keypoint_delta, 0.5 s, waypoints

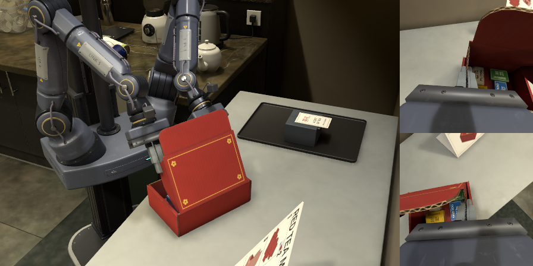R -121 632 883, 30 83 -47, -87 4 -50, 2. L 54 645 1011, 49 58 -65, -78 -3 -62, 2. Base. Camera 796, -2 51 86, 100 3 0

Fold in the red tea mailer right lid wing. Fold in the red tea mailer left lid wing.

R485525522510480475518480479 L488529515513471488507471482 B500500500
